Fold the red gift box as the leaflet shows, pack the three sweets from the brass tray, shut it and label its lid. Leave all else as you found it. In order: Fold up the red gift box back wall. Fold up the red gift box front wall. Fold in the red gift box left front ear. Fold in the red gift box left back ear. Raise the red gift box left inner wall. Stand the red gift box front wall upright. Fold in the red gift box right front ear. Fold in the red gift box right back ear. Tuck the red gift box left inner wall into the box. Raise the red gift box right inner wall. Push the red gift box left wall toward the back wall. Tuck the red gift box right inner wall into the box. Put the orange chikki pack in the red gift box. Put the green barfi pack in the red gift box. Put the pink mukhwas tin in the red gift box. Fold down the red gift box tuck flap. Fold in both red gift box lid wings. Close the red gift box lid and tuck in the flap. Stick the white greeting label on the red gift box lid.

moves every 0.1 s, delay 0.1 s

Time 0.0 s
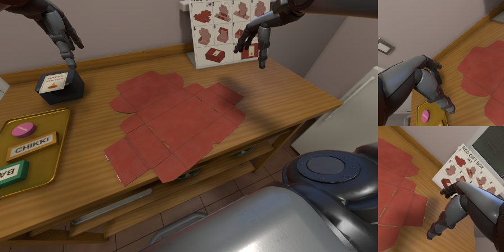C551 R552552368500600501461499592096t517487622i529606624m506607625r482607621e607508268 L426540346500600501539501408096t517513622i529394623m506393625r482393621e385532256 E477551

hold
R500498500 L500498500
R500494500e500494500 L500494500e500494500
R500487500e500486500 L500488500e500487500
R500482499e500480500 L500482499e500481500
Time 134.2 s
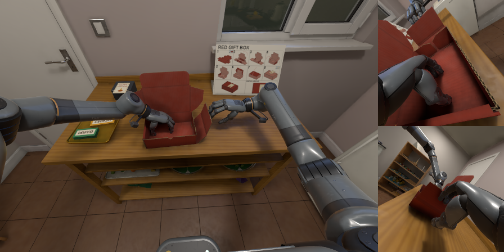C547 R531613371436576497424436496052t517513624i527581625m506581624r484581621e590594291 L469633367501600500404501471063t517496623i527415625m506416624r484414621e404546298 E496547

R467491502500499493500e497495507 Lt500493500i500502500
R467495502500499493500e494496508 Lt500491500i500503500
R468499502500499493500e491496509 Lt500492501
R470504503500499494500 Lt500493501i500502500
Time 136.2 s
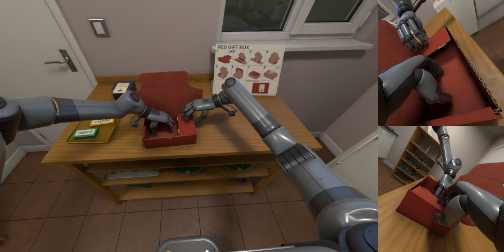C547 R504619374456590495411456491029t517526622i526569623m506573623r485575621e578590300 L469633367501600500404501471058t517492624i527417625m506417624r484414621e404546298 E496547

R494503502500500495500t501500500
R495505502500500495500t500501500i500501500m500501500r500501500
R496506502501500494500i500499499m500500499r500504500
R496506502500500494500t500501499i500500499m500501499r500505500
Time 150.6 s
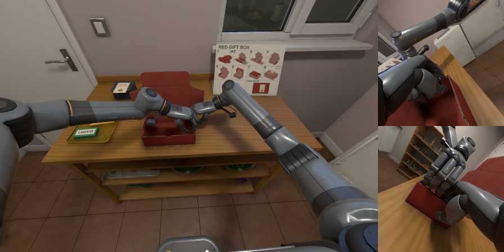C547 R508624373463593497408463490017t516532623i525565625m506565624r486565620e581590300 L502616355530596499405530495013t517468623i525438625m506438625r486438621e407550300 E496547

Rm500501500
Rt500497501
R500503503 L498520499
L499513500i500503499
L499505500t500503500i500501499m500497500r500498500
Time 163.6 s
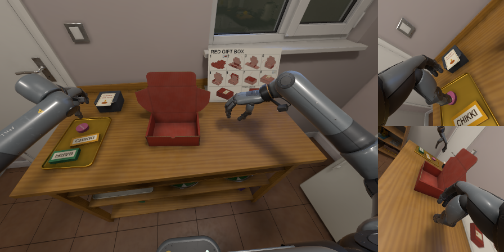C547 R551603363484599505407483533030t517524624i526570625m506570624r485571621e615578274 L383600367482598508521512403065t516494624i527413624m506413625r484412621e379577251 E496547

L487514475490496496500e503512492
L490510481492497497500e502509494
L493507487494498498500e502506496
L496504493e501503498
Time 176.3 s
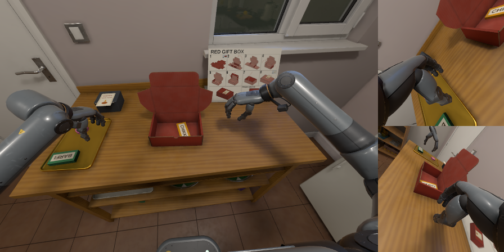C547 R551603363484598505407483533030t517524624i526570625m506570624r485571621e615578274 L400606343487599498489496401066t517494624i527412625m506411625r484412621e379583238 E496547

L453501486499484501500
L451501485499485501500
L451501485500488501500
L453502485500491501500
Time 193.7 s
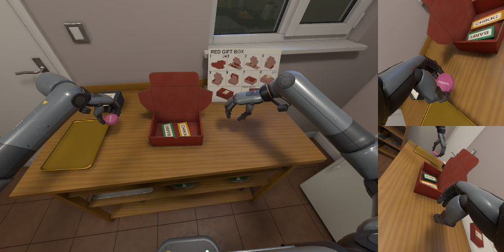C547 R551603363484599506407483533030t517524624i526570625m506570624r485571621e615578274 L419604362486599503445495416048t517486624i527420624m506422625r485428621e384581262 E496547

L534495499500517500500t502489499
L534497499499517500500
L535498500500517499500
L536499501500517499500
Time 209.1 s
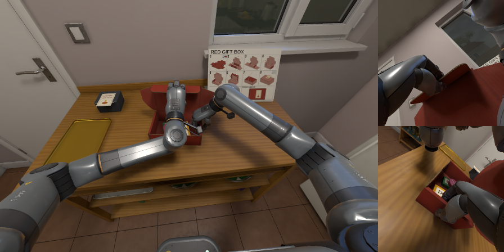C547 R515627365500600500400500498003t517536623i524556625m506555624r487554620e590586296 L493581377498527596500596473002t517462623i524444625m506443626r487444622e412592286 E496547

L505511498t500505501i500496500m500496499r500495500
L504514498t500511501i501490499m500490499r499490499e502501500
L503515498t500515501i502484499m500485498r499484498
L502515498t500514500i502484498m500485497r499487498
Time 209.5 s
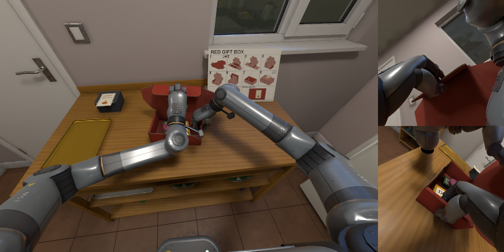C547 R515627365500600500400500498003t517536623i524556625m506555623r487554620e590586296 L494585375498527596501596473019t517469623i525434625m506433626r486434622e413593285 E496547

L502515499i501488498m500489497r499488497
L502516501
L502517503i500499499m500500499
L501518505i500504500m500504500r500499500
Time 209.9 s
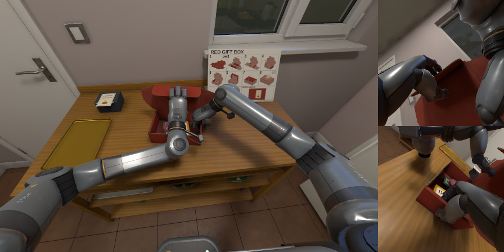C547 R515627365500600500400500498003t517536623i524556625m506555623r487554620e590586296 L494590375498527596501596473047t517480623i527417623m506417623r484419619e414595285 E496547

Rm500492497r500497499 L501517506i499507501m500507501r500504501
L501513505i499509501m500510500r501506502
Li499511501m500512500r501506502
Li499510500m500511499
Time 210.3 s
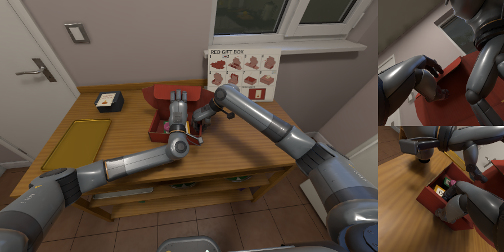C547 R515627365500600500400500498003t518536623i524556625m506555624r487553620e590586296 L494594376498527596501596473044t517481623i527420624m506420624r485423620e415596284 E496547

Li499509500m500509500r500502500
Li499507500m500507500
L500502501i499506500
L501496498m500503500
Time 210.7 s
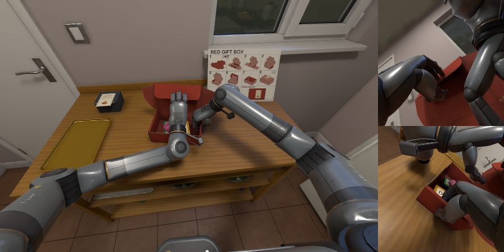C547 R515627365500600500400500498003t518536623i524556625m506555624r487553620e590586296 L494595376498527596501596473036t517480623i526427625m506428624r485426621e415596284 E496547

L501488495
L501482491500500500500m500500501
L500480488i500500499m500499500e493495500
L493480479i500499500m500498500e485495495
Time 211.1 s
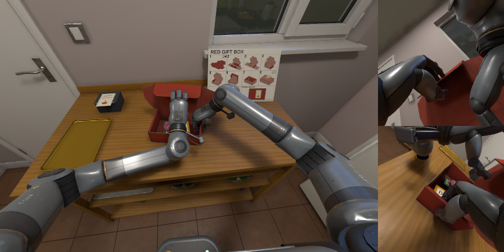C547 R515627365500600500400500498003t518536623i524556625m506555624r487553620e590586296 L494589372498528596501596472034t517480623i526430625m506430625r485426621e412595284 E496547

Rt503532485i498480491m500493497 L485479469499501500500t500499500i500501500m500503500r500501500e476496486
Rt501514496i499491497m500497499r500499499 L474484474495503497500t500495500i500499500m500504500r500505500e467491480
Rt500499500i500501500m500501500r500501500 L467490486491506495500i500499500
Rt500499500r500501500 L465495497488509494500t500495500r500505500
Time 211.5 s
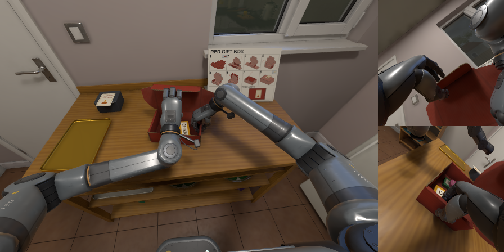C547 R515627365500600500400500498004t518535624i524557625m506555624r487554620e590586296 L486581362503533594502594467030t517478623i526429624m506432625r485429621e399590276 E496547

Rt500499500i500502500m500502500r500502500 L467499503487510493500t500499500i500501500
R500493500t500499500i500502500m500503500r500503500 L468501506486509492500t501490498i499507499m500503499r500502500
R500480500t500497499i500505500m500505500r500505500 L468501507486509492500t500498500i500503500m500500501e470466476
R501465501500501501500t499492499i501510499m500509500r499510500 L468500507487510493500t500496499i500502500m500501500
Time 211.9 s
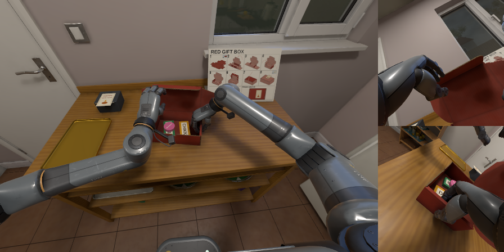C547 R515625364500600500400500498010t518533624i525560625m506558624r487556620e590584296 L472581363520550584505585448021t517471623i525432624m506434624r486432621e384578264 E496547

R502456500499504501500t499493500i501508500r499510501 L468500507487510493500t501488497i500506499m500503499
R505465499497508502500t499496501i500504500e510487501 L468501506486509493500t500503501i500501501m500499500
R508480499495513504500m500502500 L468501507486509493500i500499501
R510490498494516505500 L468501508486510492500
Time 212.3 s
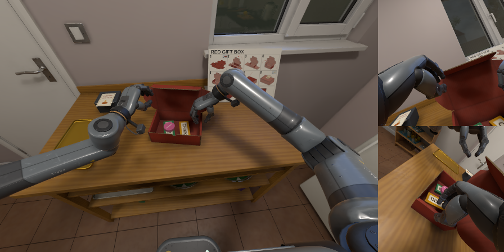C547 R517609364497600497400497507025t517526624i525567625m506566624r486567621e595580296 L459582365538563568504572431016t517468622i525435624m506435624r486433621e376564255 E496547

R510492498494517505500 L468501508486510492500i500499500
R509492498495517505500 L470501508487509493500t500501500
R508492498495516505500 L472502510486508492500
R509492498494516504500 L477504515486507491500
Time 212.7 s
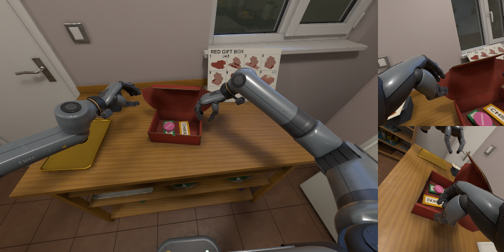C547 R520605363488599491406491533025t517526624i525567625m506567624r486567621e601581291 L446583368554570547501555417024t517474624i525433625m506433625r486433621e374556251 E496547

R510492498494516504500 L481505520486505490500
R510493498494516505500 L486506523485503490500
R510492498494516505500 L489506525485501490500e508491528
R509492498494516505500 L491506526485500490500e510497530
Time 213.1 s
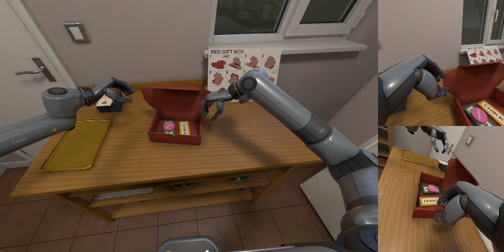C547 R524602362478597486418489556024t517526624i525567625m506567624r486567621e606581285 L439585377568569526501535406024t517474624i525433625m506433625r486433621e377551260 E496547

R509493497495516505500 L491507526485500490500
R509492497495516504500 L491507526486500490500
R510492497494516504500 L491508526486500490500
R510492499494516505500 L492506521488500492500
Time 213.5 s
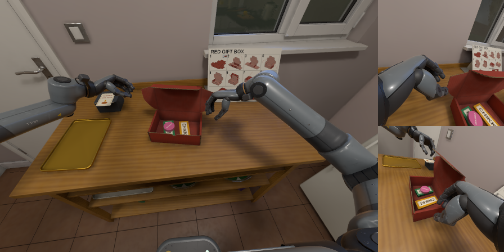C547 R528598361467593486435489575024t517526624i525567625m506567624r486567621e611580279 L435588388578561510504512401024t517474624i525433625m506433625r486433621e383552274 E496547

R510493501495516506500 L494504516491500494500
R510494505495516508500 L497502508495500497500
R510495509496515509500
R510496511496514509500 L500500500
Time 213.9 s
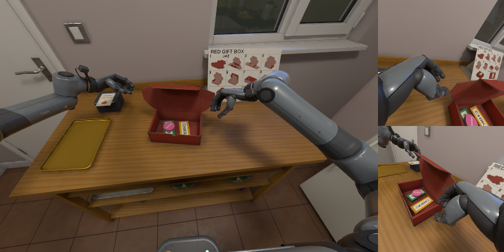C547 R532595362454588488457490590024t517526624i525567625m506567624r486567621e613582274 L433589393583556503504499400024t517474624i525433625m506433625r486433621e387553280 E496547

R510497513496514510500
R510498515497514511500
R510497515497514510500
R509497514497514510500
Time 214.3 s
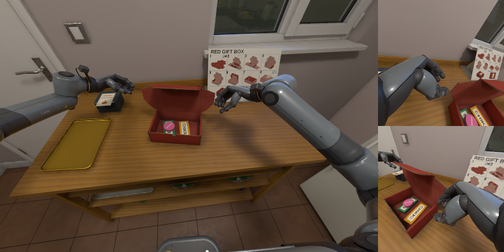C547 R536593369439579495478490597024t517526624i525567625m506567624r486567621e613585271 L433590393583556503504500400024t517474624i525433625m506433625r486433621e387553280 E496547

R509497514497515511500
R510497514497515511500
R510497514497514510500
R509498514497514510500
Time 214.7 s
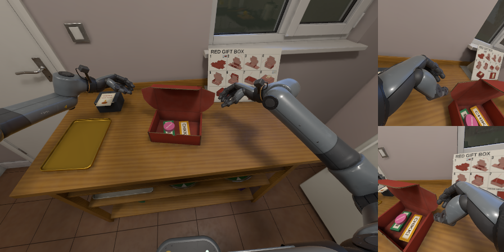C547 R540591375427568506502493600024t517526624i525567625m506567624r486567621e611589269 L433589393583556503504500400024t517474624i525433625m506433625r486433621e387553280 E496547

R508498514497514510500
R507497512498511509500
R505498508498508506500
R503500504499505503500
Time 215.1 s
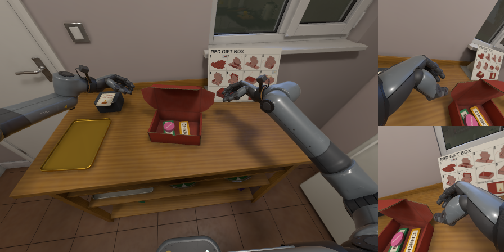C547 R543590381420557518521499598024t517526624i525567625m506567624r486567621e609593268 L433590393583556503504500400024t517474624i525433625m506433625r486433621e387553280 E496547

R501500501
hold
R500500500500500500500
R499500500
R495501500500501498500 L505501500501500502500
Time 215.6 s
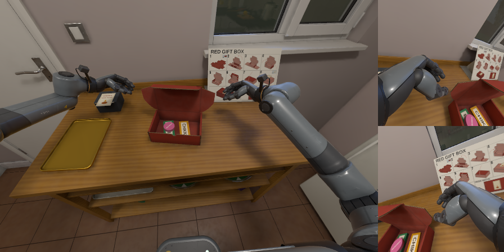C547 R543590382420556520524500597024t517526624i525567625m506567624r486567621e608594268 L433590393583556503504500400024t517474624i525433625m506433625r486433621e387553280 E496547

R489502500500502495500 L512502500501501505500
R482504501499503493500 L520504500501501507500
R476504502500503492500 L525505500501500508500
R474505503500502494500e489502514 L526505499501500506500
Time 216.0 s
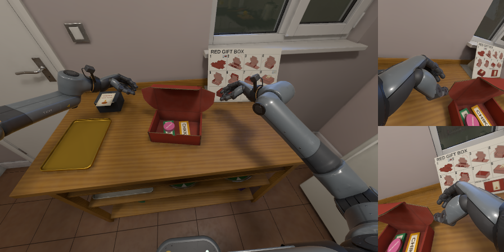C547 R538591383425562522527498596024t517526624i525567625m506567624r486567621e604595272 L440591393578562503503502400024t517474624i525433625m506433625r486433621e388550281 E496547

R475504503 L524504498
R479504502500500499500 L521504498e503494504
R482504502e494503504 L517504498e504492504
R489502501e493504505 L511501499
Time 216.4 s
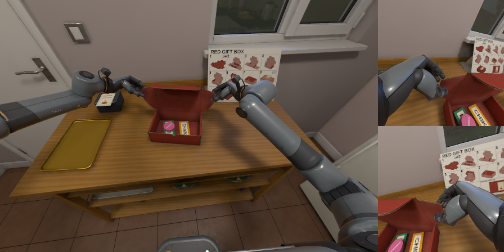C547 R527594384428566523528497596024t517526624i525567625m506567624r486567621e600597277 L450594393576565504503503400024t517474624i525433625m506433625r486433621e389548283 E496547

L504501499500500501500
hold
R500499500t500504500i500498500m500499501r500498500 Lt500498500i500502500m500502500r500501500
Rt500507500i500495500m500496501r500495500 Lt500495500i499506500m500505500r500504500
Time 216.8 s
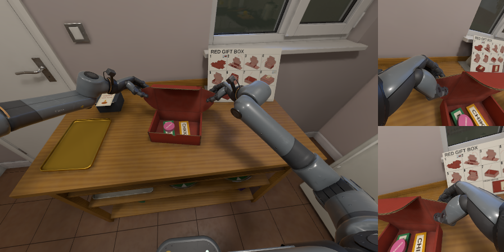C547 R526594384428566523528497596024t517526624i525567625m506567624r486567621e599597277 L452593392575566504503503400024t517474624i525433625m506433625r486433621e389547283 E496547

Rt500507500i500495500m500495500 L500500500m500505500r500504500
Rt500506500i499495500m500494500r500495500 Lt500496500i499506500m500505500r500504500
Rt500506500i499495500m500494500r500495500 Lt500496500i499506500m500505500r500504500
Rt500506500i499495500m500494500r500495500 Lt500496500i499506500m500505500r500504500
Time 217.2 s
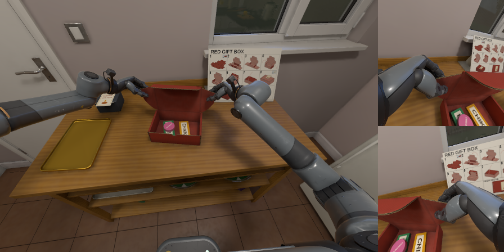C547 R526594384428566523528497596011t517534624i525561625m506561625r486561621e599597277 L452594392575566504503503400012t517468624i525440625m506439625r486437621e389547283 E496547

Rt500506500i499494500m500494500r500495500 Lt500496500i499506500m500506500r500505500
Rt500506500i499494500m500494500 Lt500496500i499506500m500506500r500505500
Rt500502499m500499499r500499499 Lt500496500m500506500r500505500
Rt502514494i500494497m500496497r500497499 Li500503499r500505500
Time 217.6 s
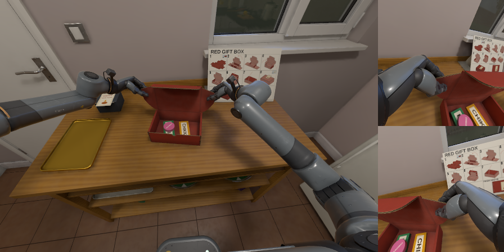C547 R526593384428566523528497596000t516538625i524555625m506555626r487557622e599597277 L452593392575566504503503400001t517464624i524447626m506446625r487443621e389547283 E496547

Rt504528486i499487493m500492495r500496498 Lt501488496i499508497m500503498r501509500
Rt506539478i498481489m500488494r500494498 Lt503474488i499515492m500506495
Rt506537479 Lt505462479i498522488m500510493r500506497
Rt506536480i498480490m500488494 Li498522488r501507497
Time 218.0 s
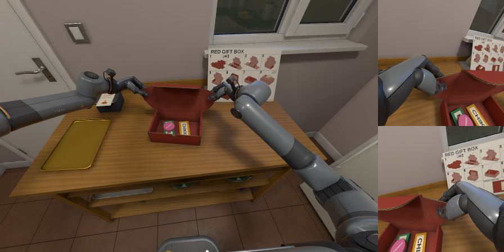C547 R525594384428566523528497596000t516541623i524554624m506555624r487556621e599597277 L452594392575566504503503400000t517462623i524449625m506448624r487448622e389547283 E496547

Li498523488
Lr500506497
Lr501507497
Lm500509495
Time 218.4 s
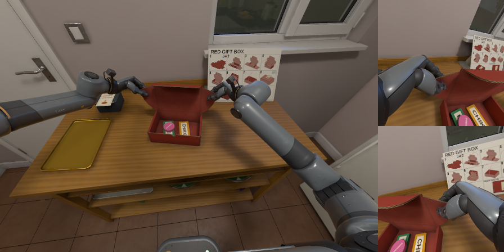C547 R525594384428566523528497596000t516541623i524554624m506555624r487556621e599597277 L452594392575566504503503400000t517461623i524449625m506448624r487449621e389547283 E496547

R501500499500503500500 L499500499500497500500
R500501497500507500500 L499501497500493499500
R500501495501512500500 L499501495500488499500e493487490
R499502495501515501500 L499502494500485500500e495481491
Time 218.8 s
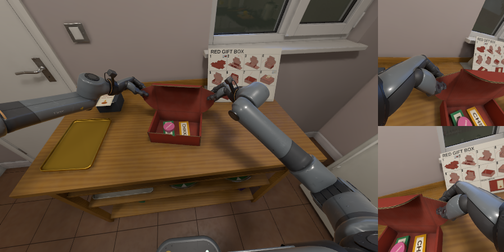C547 R525594384431565531537496593000t516541623i524554624m506555624r487556621e597600276 L452593392575565512513503401000t517462623i524449625m506448624r487448622e388545281 E496547

R499503494501516501500 L499503494500483499500e496482492
R499504494501517501500 L499504494500482499500e497481492
R498504493500517501500 L500504493501482499500e498485494
R497505492500517501500 L500505491501481499500e499491496
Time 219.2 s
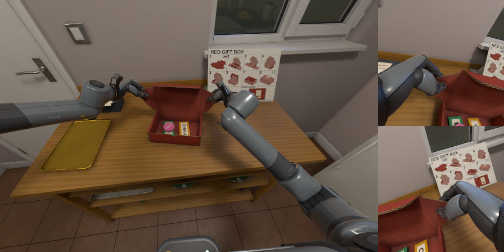C547 R525594381439563548559495581000t516541623i524554624m506555625r487557621e589607275 L452594390570564531537505407000t516462623i524450624m506448624r487447622e386538278 E496547

R497505492501518501500 L500506491500481499500t506464480i498522489m500509496r501509495e498497496
R496506492501518501500 L500506491500482498500e498502497
R496506492501518501500 L502507490501482498500e498507499
R495506492501518501500t507536480r501492497 L503507490501481498500e500512503
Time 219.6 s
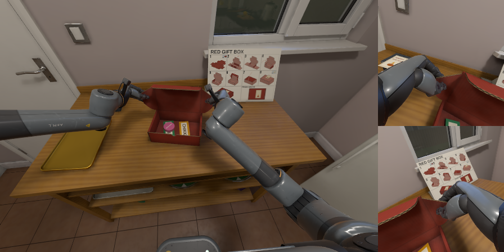C547 R523594378453561564577493563000t516541623i524553624m506555625r486558621e581612275 L453593386561561551560506420000t516462623i524450624m506448624r487446622e385537277 E496547

R494507492501517502500 L504508490500481498500e500515505
R492507492501516502500 L505508490501482498500t507463480i498520490e503516508
R490508491502514501500 L508510488502484498500e504522509
R488508492502511501500t506531484i499484492m500489494r501493497e489504500 L512511487502486498500t506468484i499517492m500508496r501509496e504532508
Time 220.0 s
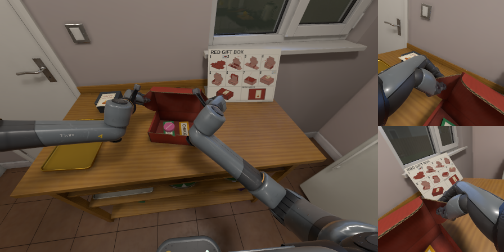C547 R520595374469557576590493543000t516541623i524553624m506555625r486558621e572614276 L454595381547558567579507439000t516462623i524450625m506448625r487446622e386545279 E496547

R485508494501506501500t502514495i499493497m500495498r500497499e487503501 L514510489501491498500t502486495i499508497m500503498r500504498e505529507
R484507496500502501500t500499500i500499500m500501500r500502500 L515509493501497499500t500501500i500501499m500499500r500499500e505520506
R485506499500500500500t499498500i500500499m500502500r500504501 L515507496500500499500t499502500i500501499r500496501e506514507
R486506501500499500500t499498500i500499499m500502500r500505501 L515506499t499502500i500500499m500498500r500495501e505513505
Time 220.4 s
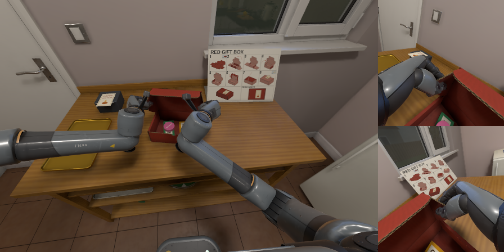C547 R515596371473555579593492537001t517539624i524557625m506556624r486558621e567615276 L458596377542555572584508446001t517464623i524446625m506447624r487446622e387553281 E496547

R489508499t499499499i500499499m500503500r500504500 L513507498t499502500m500497500r500496501e503511503
R491510494500499500500t499499499i500498499m500502500r500502500 L510509493500501500500t499502499i500501498m500496500r500496500e502511501
R493514490501499500500r500499500 L507514488501501500500e499517496
R495518488501499500500i500495499r500499500 L504518487502501499500t499501499e497523491
